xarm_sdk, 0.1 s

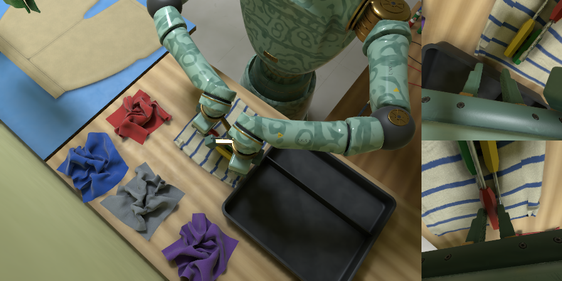R 520 22 53, -1 -16 -99, 100 0 -1, 20. L 564 179 93, 0 1 -100, -94 -33 0, 32. Base. Camera 856 304 933, -32 -26 -91, -65 76 1
right.set_servo_cartesian([520.1, 21.9, 52.9, -179.5, 9.1, 90.1])
right.set_gripper_position(153)
left.set_servo_cartesian([563.8, 179.1, 92.5, -179.9, 0.4, -70.5])
left.set_gripper_position(244)
base.move(0.0, 0.0, 0.0)

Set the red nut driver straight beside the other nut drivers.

right.set_servo_cartesian([520.7, 22.4, 45.2, -179.4, 11.1, 90.1])
right.set_gripper_position(54)
left.set_servo_cartesian([563.8, 178.9, 92.6, -179.9, 0.4, -70.5])
base.move(0.1, 0.0, 0.0)
